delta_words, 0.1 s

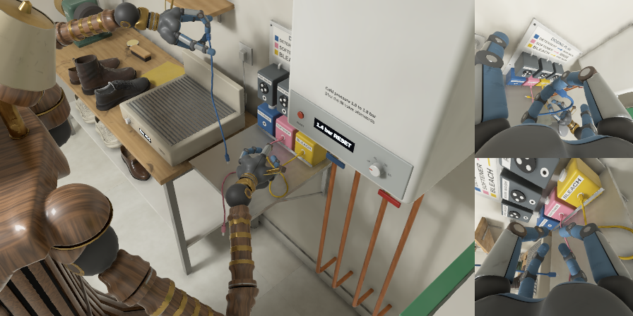R 56 1112 1142, 34 26 90, -38 92 -12, 36, tips 0 -28 179, 28 0 179, 0 28 179, -28 0 179. L -127 757 1388, 94 33 8, 33 -95 2, 0, tips 0 9 161, 115 0 178, 1 -10 161, -115 0 177. Base. Camera 2115, -3 70 71, 100 4 0

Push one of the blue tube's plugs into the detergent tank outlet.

R right 0 open 1t500500500i500500500m500500499r500500500 L left 9 up 5 near 22 tipnear 1 cw 10 tipright 3t500481482i500500500m499532465r500500500 B500500500
